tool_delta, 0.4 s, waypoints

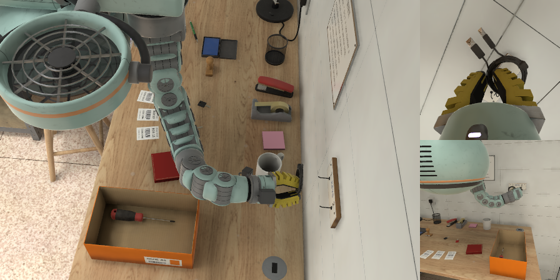R 226 1007 562, 98 16 9, 7 -77 64, 11. Camera 1363, 1 82 58, 100 -1 0

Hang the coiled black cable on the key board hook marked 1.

R490500533500500500498
